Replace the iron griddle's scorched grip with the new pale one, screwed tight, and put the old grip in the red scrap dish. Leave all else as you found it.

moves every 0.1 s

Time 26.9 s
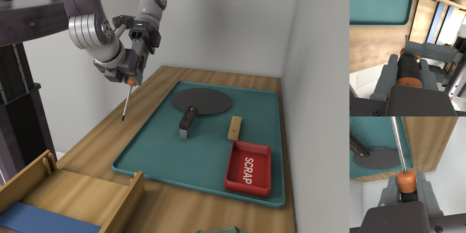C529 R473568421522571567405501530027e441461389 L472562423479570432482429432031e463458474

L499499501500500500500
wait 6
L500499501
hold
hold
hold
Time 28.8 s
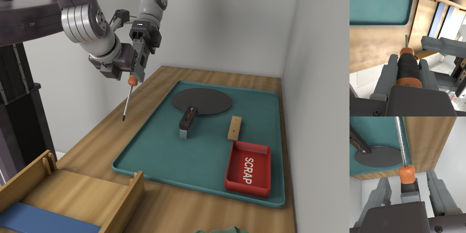C529 R471563415522571567404505526055e439458386 L473563423479570432482429432031e463458474

R499480476493480483500 L501497502502500499500
R504489481489472476500 L507493504506499499500
R507497486487467472500 L516489508511498499500
R508500489487466472500 L525487513516498498500
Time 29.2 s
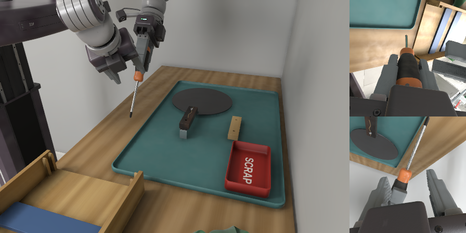C529 R473559407520575563411541480055e435454384 L478559425482578441482438424031e462454475

R509501491488466472500 L532487516519497497500
R509502492488465473500 L537490516521496496500
R508503493487464473500 L540492516522495495500
R508503493488464473500 L541493516522495495500
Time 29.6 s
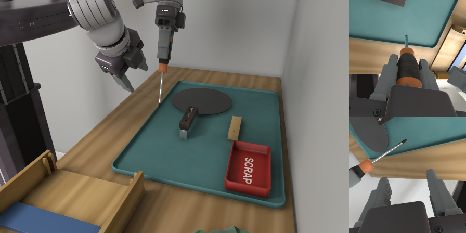C529 R478560403519579559458560432055e435455385 L494555432489594468484466407031e462448473

R508503493488464475500 L540494516521495494500
R509503492488463475500 L539494516521496494500
R509503493489463475500 L534494515518496495500
R509503493489463476500 L525495512514497496500
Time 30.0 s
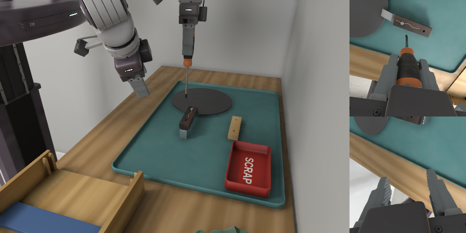C529 R482562399517582554525550417055e436458385 L511553438498600495488495401031e466451469

R508503493488462477500e505505501 L514497507508498497500
R508503493489461477500e506504501 L505498503503499498500
R508503493490462478500 L500499502501500499500
R508503494490463479500
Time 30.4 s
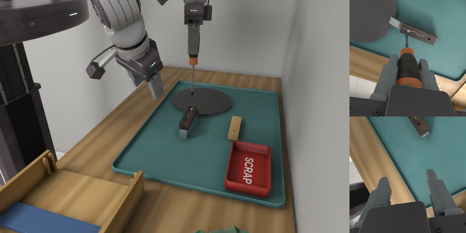C529 R486564396515586549580519443055e438460385 L513553439501600500489500401030e466453467

R507502495491468482500
R505501496493477488500
R502500498496487493500
R500499499499495497500
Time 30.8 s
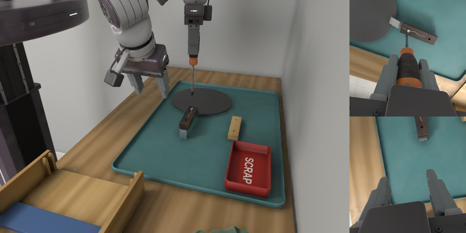C529 R488565394514588546595501470055e438461386 L513553439500600500489500401030e466453467

R500499500500499499500
R499499501
hold
L499500501500506500500
L498502500500517500500
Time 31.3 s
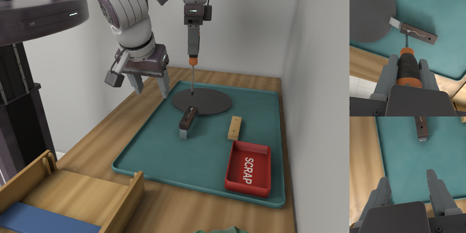C529 R488565394514588546595500470055e438461386 L513553439500600500486500401030e467453467

L498503500500530500500
L497504501500541500500
L497504501500546500500
L498504502500548500500
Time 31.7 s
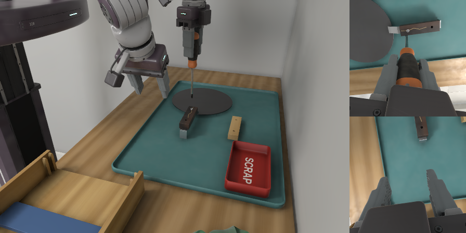C529 R488565394514588546595500470055e438461386 L513555439500600500434500425030e467454467

L498504502500549500500
L498504502500549500500
L499504502501549500500
L500504502501548499500
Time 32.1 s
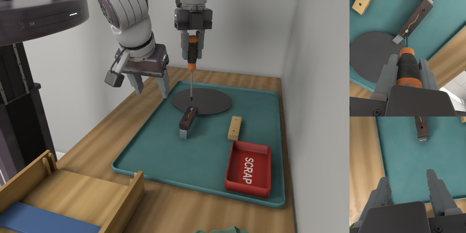C529 R488565394514588546595500470055e438461386 L512558439500600500400500490030e468455467

L500503501500544499500
L499503501500535500500
L499503501500523500500
L499501501500510500500
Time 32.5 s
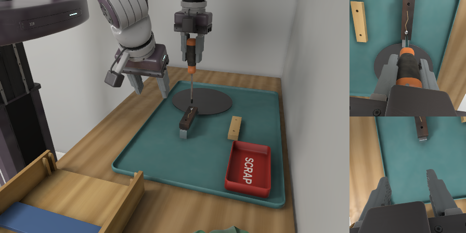C529 R488565394514588546595500470055e438461386 L513560439500600500409500542030e468457466

hold
hold
L499504501500502500500
L499510500500504500500
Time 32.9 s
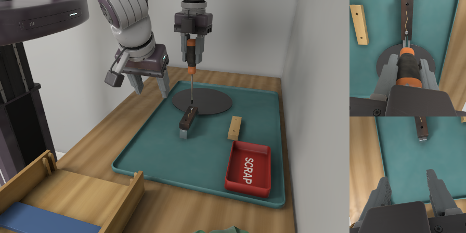C529 R488565394514588546595500470055e438461386 L513561439500600500411500545031e468457466

L499511500
L499509501499499500500
L499506501499492500500
L498503500500484500500
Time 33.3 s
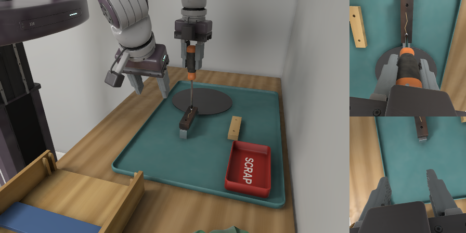C529 R488565394514588546595500470055e438461386 L513565439500600500410500543031e470460466

L498502500500472500500
L498502499500461500500
L498502499500453500500
L498502499499449500500
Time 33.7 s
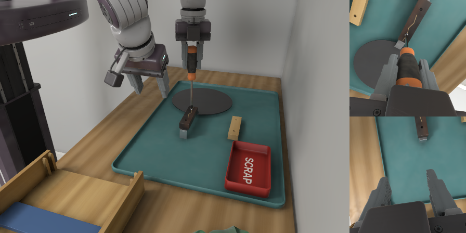C529 R488565394514588546595500470055e438462386 L512565439501600501400501499031e469460465

L499502499499448500500
L499502499499447500500
L500502499499447500500
L500502499499447500500
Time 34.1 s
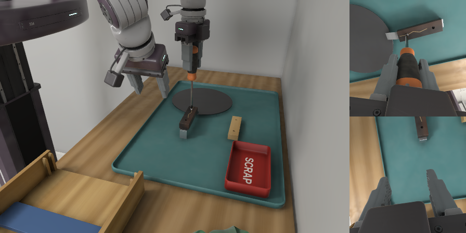C529 R488565394514588546595500470055e438462386 L513565438501600501439501421031e469460465

L500502500499448500500
L500502500499448500500
L501502500499447500500
L501502501499447500500
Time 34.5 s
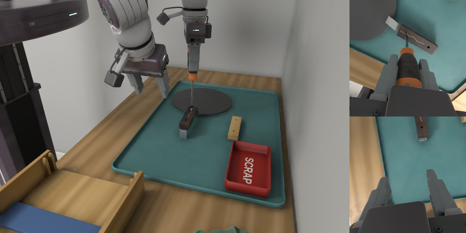C529 R488565394514588546595500470055e438462386 L513564437500600501504501400031e470461465

L501502501499448500500
L500502501500448499500
L500502502500447499500
L500502502499449500500
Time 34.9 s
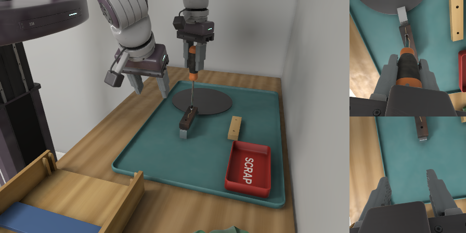C529 R488565394514588546595500470055e438462386 L514564438500600501581500441031e470462465

L500502503499457500500
L499502502499468500500
L499499501500487500500
L499496500500504500500
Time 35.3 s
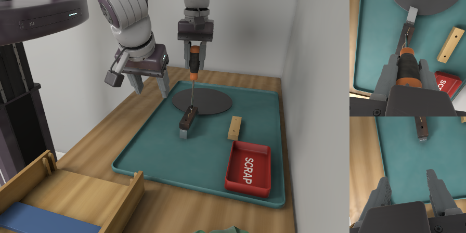C529 R488565394514588546595500470055e438462386 L515564438500600500598500482031e470462465

L498492500500516500500
L498489500500524500500
L497490500500537500500
L497492500500549500500
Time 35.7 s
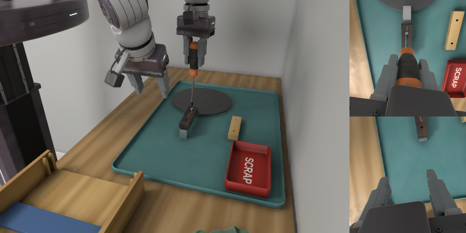C529 R488565394514588546595500470055e438461386 L514561438500600500584500446031e469459466

L498495500500553500500
L498498500500555500500
L497499500500555500500
L496499501501555500500
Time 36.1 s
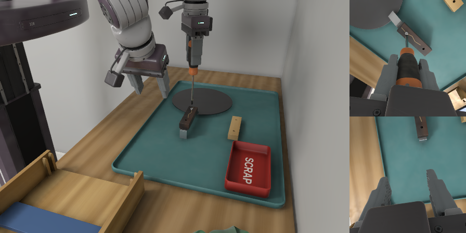C529 R488565394514588546595500470055e438461386 L513560437500600500517500401031e468458466

L497498502501555500500
L497498502500555500500
L497499502500555500500
L498500502500555500500
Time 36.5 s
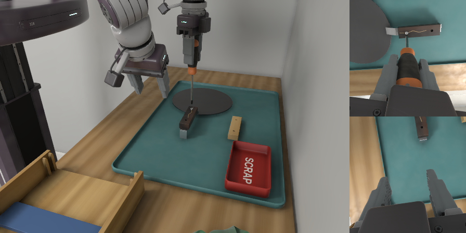C529 R488565394514588546595500470055e438461386 L513560438500600500437500422031e468457466

L498499503501555500500
L499499503501555500500
L499499503500555500500
L499499503500555500500
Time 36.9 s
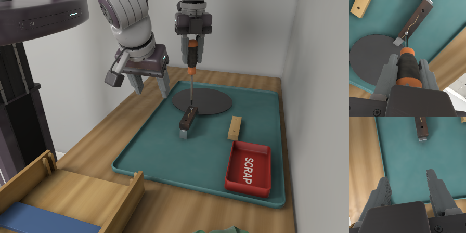C529 R488565394514588546595500470055e438461386 L512560439500600500400500496031e468457466

L500499503500555500500
L501498503500555500500
L501499502500555500500
L501499502500555500500
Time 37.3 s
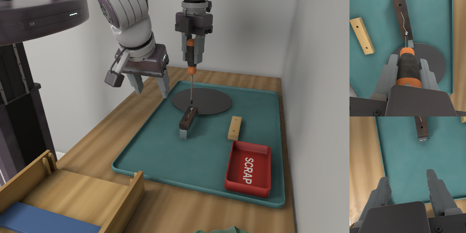C529 R488565394514588546595500470055e438461386 L513560440500600500431500572031e468458467

L501499501500555499500
L501499501500554499500
L500499501500548500500
L500499501500538500500
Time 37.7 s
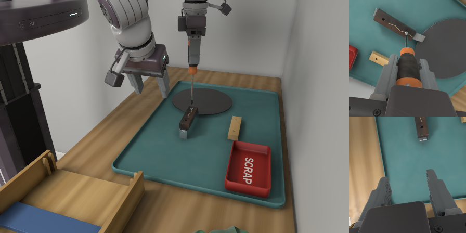C529 R488565394514588546595500470055e438461386 L514560440500600500503500600031e468458467

L500498500500521500500
L500498500500507500500
hold
hold
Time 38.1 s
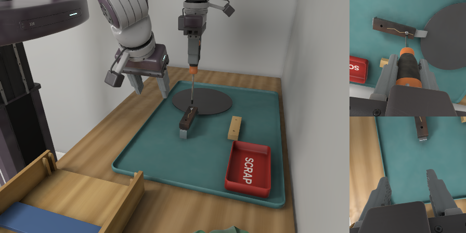C529 R488565394514588546595500470055e438461386 L514560439500600500523500597031e468458467

L499505501500504500500
L499510501500508500500
L499511501
L499508501
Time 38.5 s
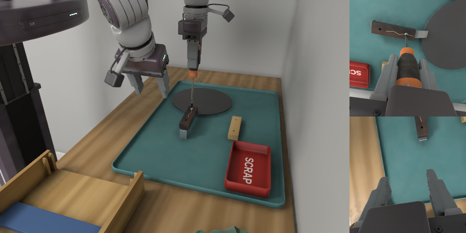C529 R488565394514588546595500470055e438461386 L514563440500600500529500596031e470461466

L498505501500492500500
L498503501500482500500
L497503501500469500500
L497503502500457500500
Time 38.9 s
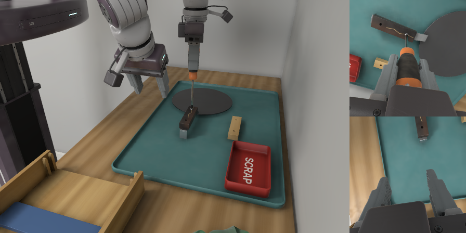C529 R488564394514588546595500470055e438462386 L514564440500600500503500600031e470461466

L497503502500450500500
L497503501500445500500
L496503501500443500500
L496503501499443500500
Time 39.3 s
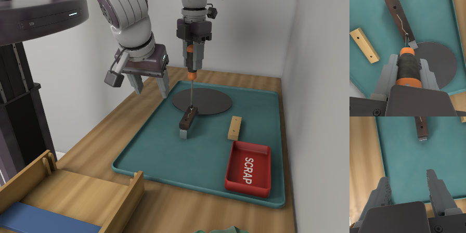C529 R488565394514588546595500470055e438462386 L513564439501600500430500571030e469461466

L497503500499443500500
L497503499500443501500
L497503499499443501500
L498503499499443500500
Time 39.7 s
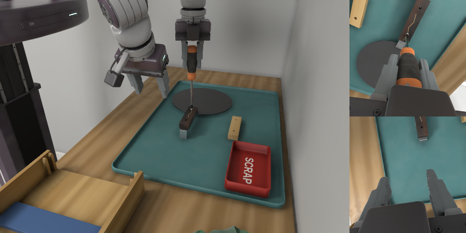C529 R488565394514588546595500470055e438462386 L513564439501600500400501493030e469460466

L498503499499443500500
L499503499499443500500
L499503499499443500500
L500503499499443500500
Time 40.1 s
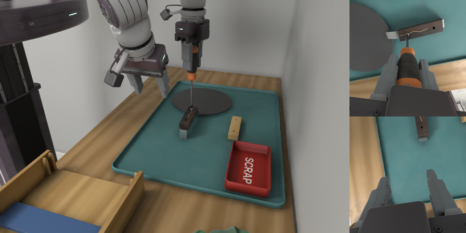C529 R488565394514588546595500470055e438462386 L513564438501600501441501419030e469461465

L500503499499443500500
L501503500499443500500
L501503500499443500500
L501503501499443499500
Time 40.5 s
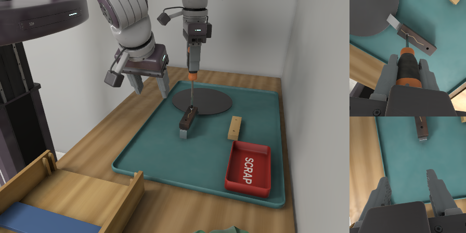C529 R488565394514588546595500470055e438462386 L513564437500600501523501403030e469462465

L501503501499443499500
L501503502499443499500
L501503502499442499500
L501503503499444499500
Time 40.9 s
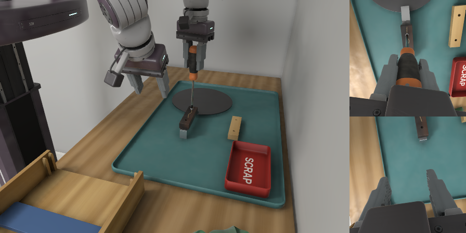C529 R488565394514588546595500470055e438462386 L514564438500600501589500455030e469462465

L500503503500454500500
L500502502500466500500
L499500502500485499500
L498496501500503499500
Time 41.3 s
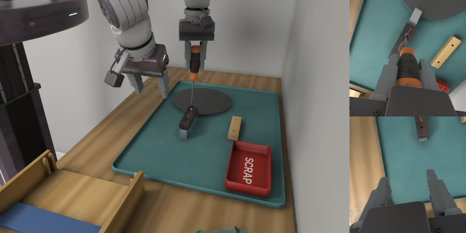C529 R488565394514588546595500470055e438462386 L515564438500600500600500502030e470462466

L499493501500515500500
L499490500500524500500
L498490500500537500500
L497491500500549500500
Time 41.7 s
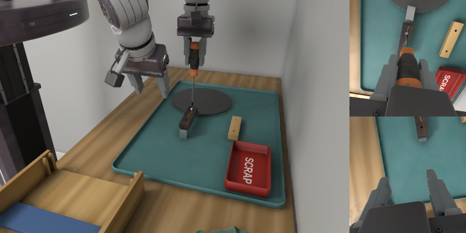C529 R488565394514588546595500470055e438461386 L514561438500600500594500465030e468460466

L497495500500554500500
L497498500500555500500
L497499500501555500500
L497499500501555500500
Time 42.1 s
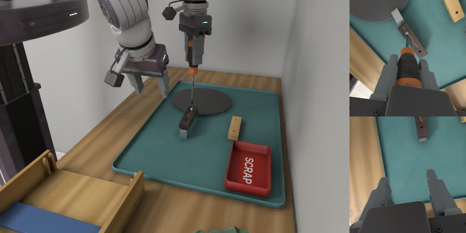C529 R488565394514588546595500470055e438461386 L514560438500600500536500407030e468459466

L497499501500555501500
L497499502500555501500
L497499503500555500500
L497499503500555500500
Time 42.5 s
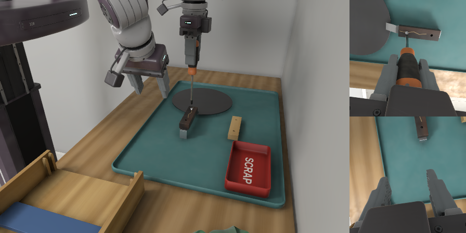C529 R488565394514588546595500470055e438461386 L513560438500600500454500411030e467458466

L498499503500555500500
L499499502500555500500
L499499502500555500500
L499499503500555499500
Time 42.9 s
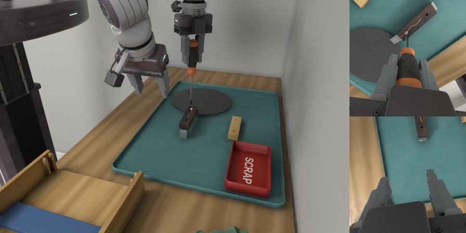C529 R488565394514588546595500470055e438461386 L512560439500600500403500475030e467458466

L500499503500555499500
L500498503501556500500
L500498503501556500500
L501499502500555500500
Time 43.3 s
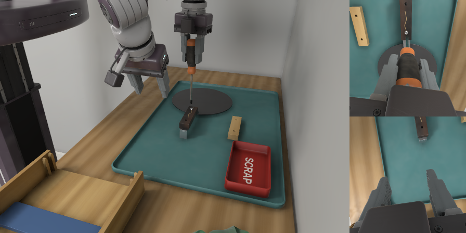C529 R488565394514588546595500470055e438461386 L513560440500600501418500557030e467458467

L501499501500555500500
L501499501500553500500
L501499501500547500500
L501499501500538500500
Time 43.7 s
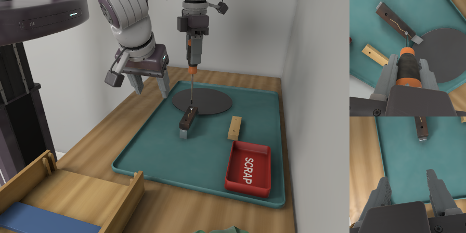C529 R488565394514588546595500470055e438461386 L514560440500600501482500598030e468459467

L500499501500522500500
hold
L499499500499501500500
hold
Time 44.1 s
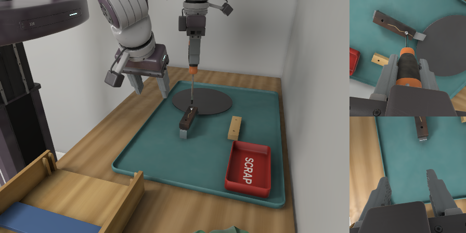C529 R488565394514588546595500470055e438461386 L514560440500600500502500600030e468459467

L498499501500500500500
L498500501
L499504501500498500500
L500508501500497500500
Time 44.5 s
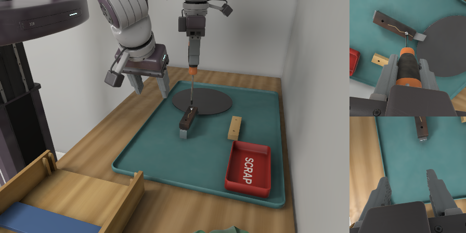C529 R488565394514588546595500470055e438461386 L514561440500600500501500600030e468459467

L500510501
L499509500500498499500
L498505500500492499500
L498503502500483500500
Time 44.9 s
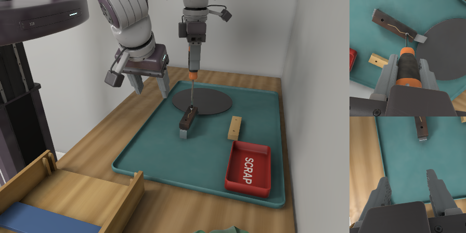C529 R488565394514588546595500470055e438461386 L514564439500600500497500600031e469461466

L498503502500470500500
L497503502500458501500
L497503502500450501500
L496503501500446500500
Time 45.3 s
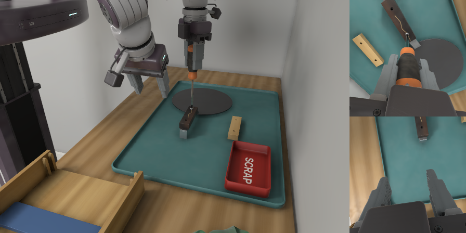C529 R488565394514588546595500470055e438462386 L514564440500600500440500580030e469461467

L496503501500445500500
L496503500499445501500
L497503500499445501500
L497503499500445501500
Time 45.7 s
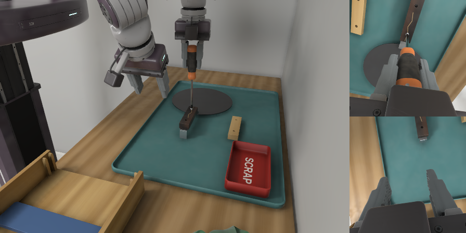C529 R488565394514588546595500470055e438462386 L513564439501600500400501508030e468461466

L497503499500444501500
L498503499499444500500
L498503499499445500500
L499503499499444500500
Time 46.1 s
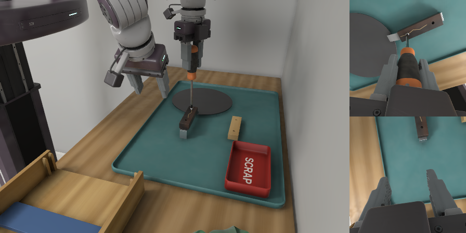C529 R488565394514588546595500470055e438462386 L512564438501600501428501431030e468461466

L500503499499444500500
L500503500499445500500
L500503500499445500500
L500503500499444500500
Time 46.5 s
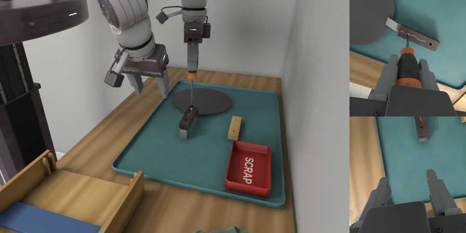C529 R488565394514588546595500470055e438462386 L513564438500600501503501400030e469462465

L501503501499444500500
L501503501499444500500
L501503501499445499500
L500503502500445499500
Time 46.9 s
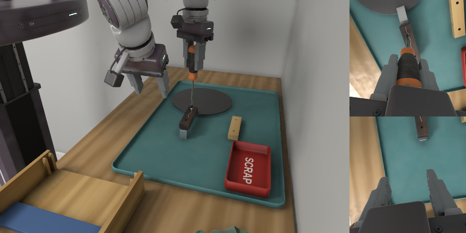C529 R488565394514588546595500470055e438462386 L514564438500600500577500436030e469462465

L501503502500444499500
L501503503500446500500
L500503503499455500500
L499502503500467499500
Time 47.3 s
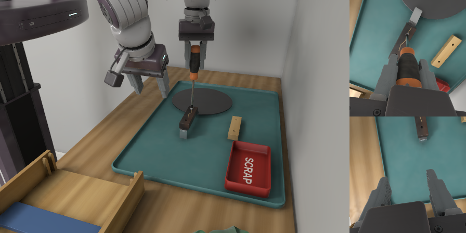C529 R488565394514588546595500470055e438462386 L515564438500600500600500508030e469463466

L499499502500486499500
L499496501500503500500
L499492500500515500500
L498490500500524500500
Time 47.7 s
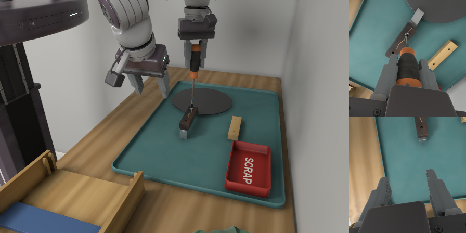C529 R488565394514588546595500470055e438461386 L515563438500600500599500514030e469461466

L497490500501537500500
L498491500500549500500
L498495500500554500500
L497498500500555500500
